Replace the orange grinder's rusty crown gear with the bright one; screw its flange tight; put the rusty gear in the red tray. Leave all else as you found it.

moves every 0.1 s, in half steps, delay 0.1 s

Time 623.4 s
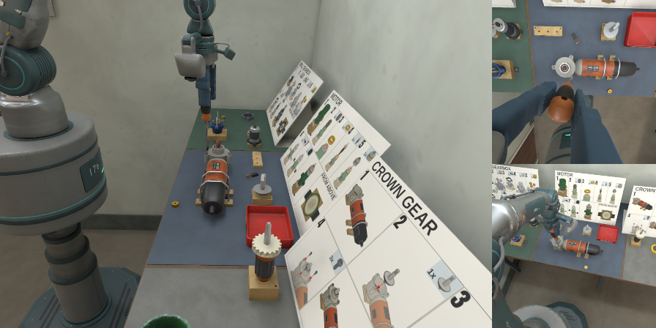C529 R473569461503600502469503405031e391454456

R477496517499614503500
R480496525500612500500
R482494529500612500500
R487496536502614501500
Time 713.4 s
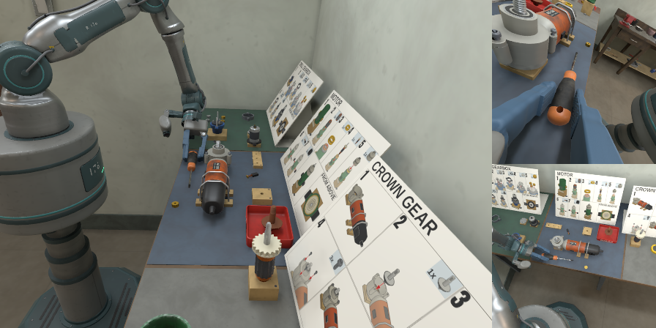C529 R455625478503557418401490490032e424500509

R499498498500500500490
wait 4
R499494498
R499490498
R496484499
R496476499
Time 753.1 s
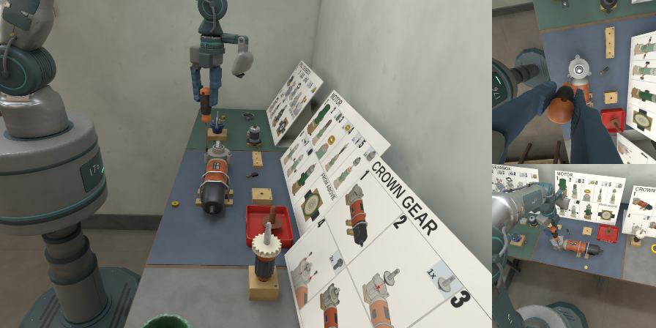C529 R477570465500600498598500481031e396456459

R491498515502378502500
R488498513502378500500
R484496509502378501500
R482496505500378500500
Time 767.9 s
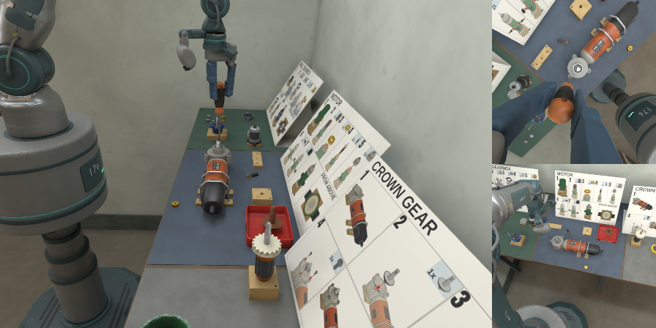C529 R479569478501600500411501454031e397457463

R496504500501508498500
R496508500500508500500
R497508501502512501500
R495506506502548501500
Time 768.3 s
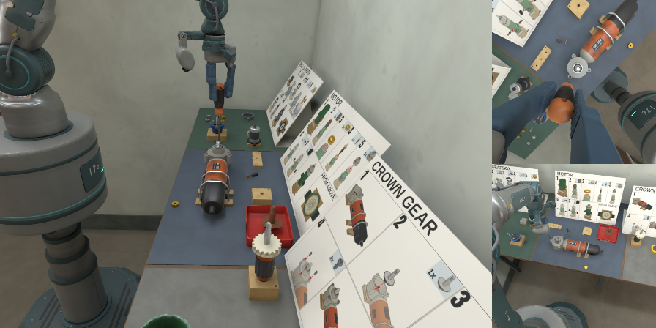C529 R479570478501600500409501458031e398457463

R493506512501592498500
R493506517501616498500
R496506518502620498500
R502506516502620500500
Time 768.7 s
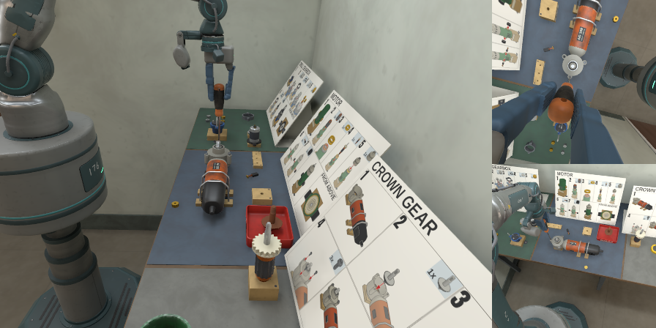C529 R477571480502600499402502521031e397457464

R505506515504622499500
R508506514502622496500
R508506512502622496500
R512506508501622496500
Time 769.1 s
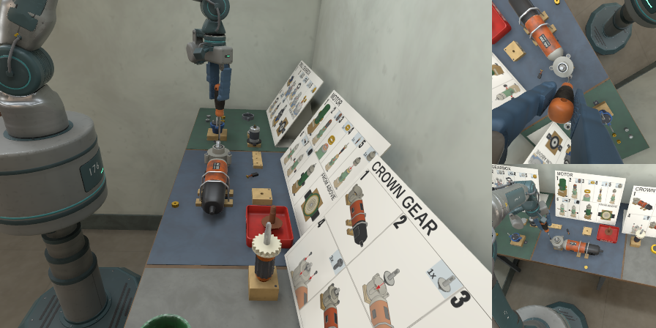C529 R479571483501600498453502588031e399458466

R515506506501622496500
R516506503501620496500
R516506497500620496500
R515506494501622496500
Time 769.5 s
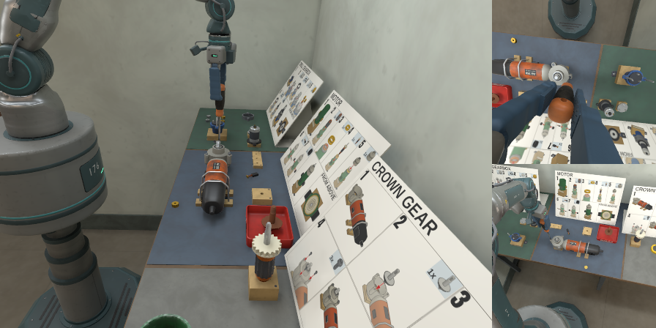C529 R482571485500600498526502597031e401459467

R513506491500622496500
R511506488499622496500
R508506486498622496500
R504506482497622496500
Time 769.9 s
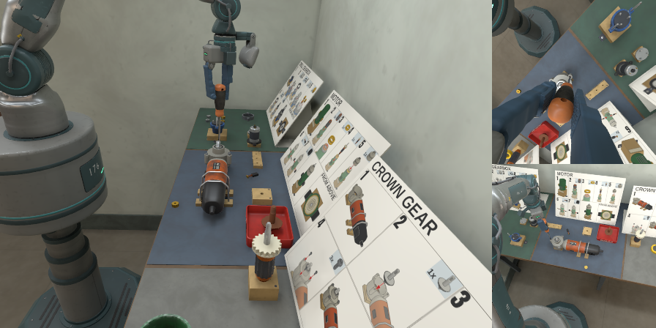C529 R485571483499600498590502543031e404461467

R502506482498622498500
R498506480498622498500
R494506481498622498500
R490506483499622498500
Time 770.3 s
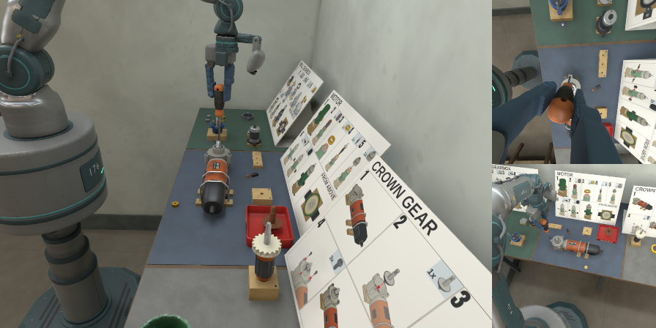C529 R486571480498600499586501449031e405461465

R486504485499614498500
R489494491499574502500
R495486497
R496484500
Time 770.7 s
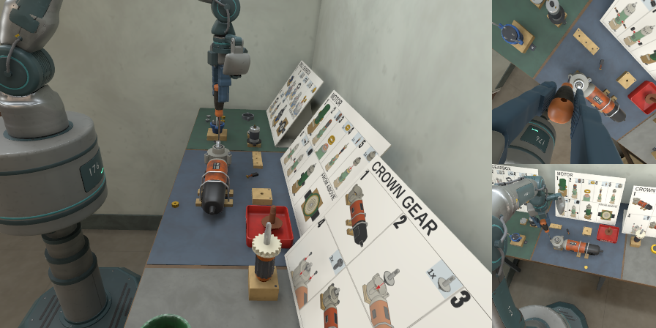C529 R485571477499600500539501408031e404460463

R497488501500492500500
R500494504501452498500
R507498509500408500500
R506498513500384500500
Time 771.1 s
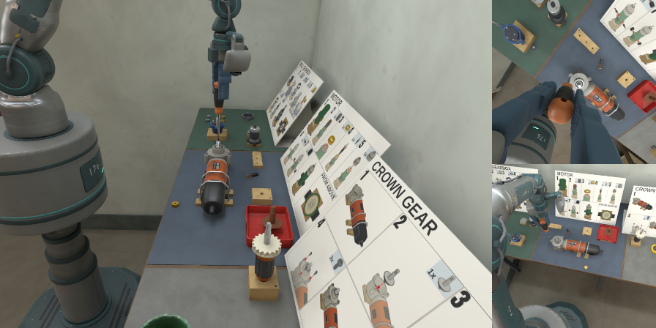C529 R485569478498600500550501413031e403460464

R504498517502380501500
R498496517503378500500
R494498516502378499500
R491498514502378500500
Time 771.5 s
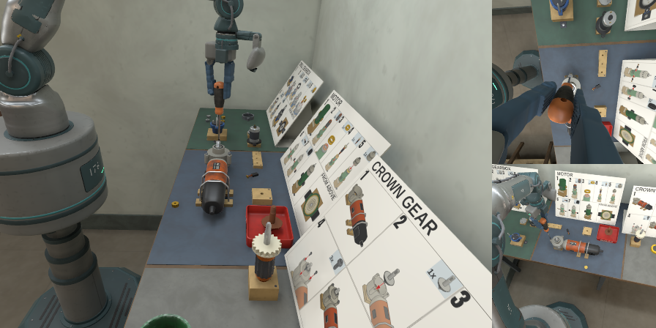C529 R486569481499600498600501491031e403461466

R490498512502380500500
R487496509502380500500
R483496507502378501500
R481496505500378503500
